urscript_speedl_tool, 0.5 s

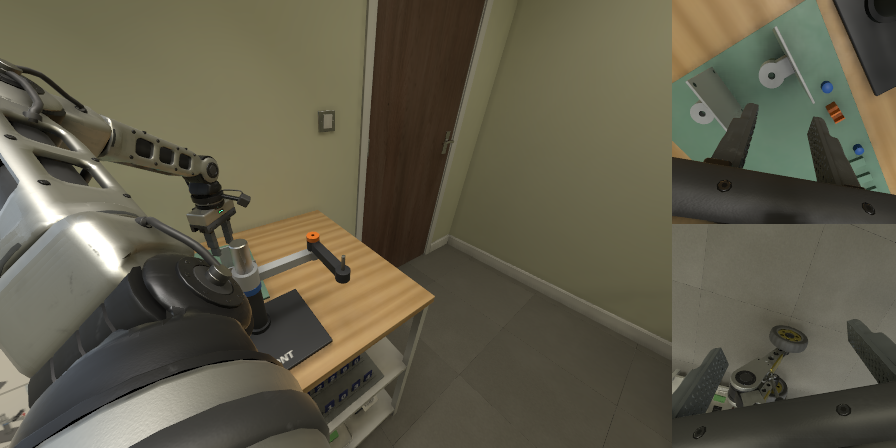R 336 502 -465, 0 100 0, -42 0 -91, 110. L -306 353 497, 0 100 -1, -19 -1 -98, 47. Base. Head 55 30. Camera 1294, 0 50 87, 100 0 0

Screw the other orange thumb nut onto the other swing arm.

speedl(in_tool([0.000, 0.000, 0.000, 0.00, 0.00, 0.00]), a=5) # right
rq_move(0) # right
speedl(in_tool([-0.123, 0.000, 0.076, 0.01, 0.01, -1.36]), a=5) # left
rq_move(146) # left
set_base([0.000, 0.000, 0.000])
set_head([0.00, 0.00])
